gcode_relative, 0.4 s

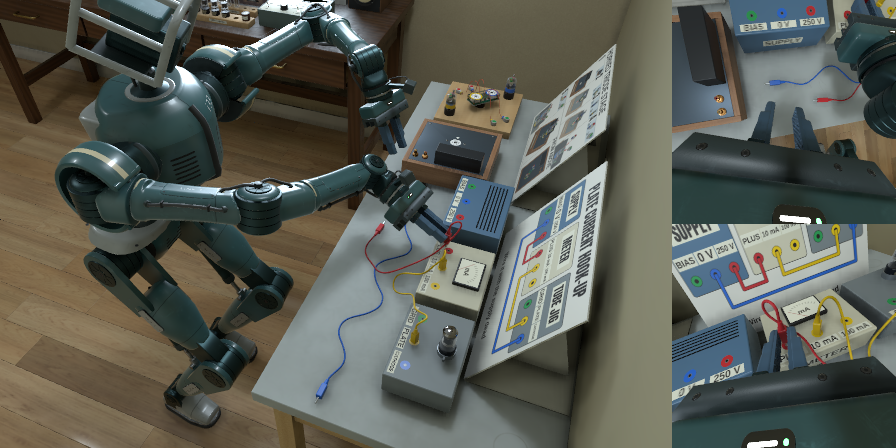R 658 80 101, 89 -21 -40, -23 -97 1, 11. L 488 264 163, 44 -17 -88, -36 -93 0, 26. Base. Camera 797 -803 964, -29 66 -69, 92 39 -2

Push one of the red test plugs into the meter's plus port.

T1 G91 G1 X3.1 Y1.2 Z-0.8 A0.0 B0.0 C0.0 S0.3
